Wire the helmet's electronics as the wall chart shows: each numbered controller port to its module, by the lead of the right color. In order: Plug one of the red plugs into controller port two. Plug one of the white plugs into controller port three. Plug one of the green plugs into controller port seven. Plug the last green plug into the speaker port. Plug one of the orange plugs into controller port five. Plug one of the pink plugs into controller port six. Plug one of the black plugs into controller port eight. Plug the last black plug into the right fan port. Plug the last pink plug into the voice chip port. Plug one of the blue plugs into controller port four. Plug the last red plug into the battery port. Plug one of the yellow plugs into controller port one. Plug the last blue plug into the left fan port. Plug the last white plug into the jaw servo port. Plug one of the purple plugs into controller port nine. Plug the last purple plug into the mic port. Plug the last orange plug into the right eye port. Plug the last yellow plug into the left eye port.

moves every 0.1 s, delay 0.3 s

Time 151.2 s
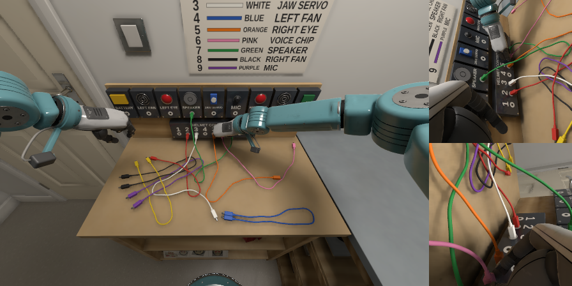C546 R508604365503578563400500505000t517536624i517556626m506536572e583535298 L433570325476591535418500442011t516471624i515434626m506457574e372551254 E500546

R500504501500500500500
R499502500500506499500e518534496
R500501500501509499500
R500500500501507499500
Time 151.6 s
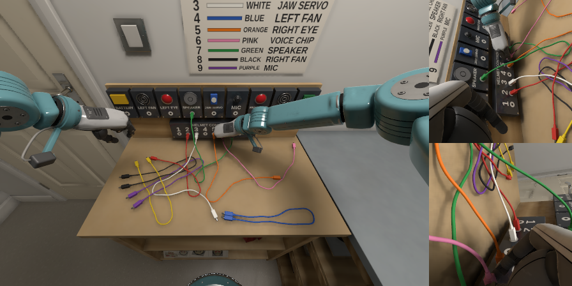C546 R508605365500578563400500500000t516536624i517556626m506536572e581531298 L433570325476591535418500442011t516471624i515434626m506457574e373551254 E500546

hold
hold
hold
Rt502514496i502486495
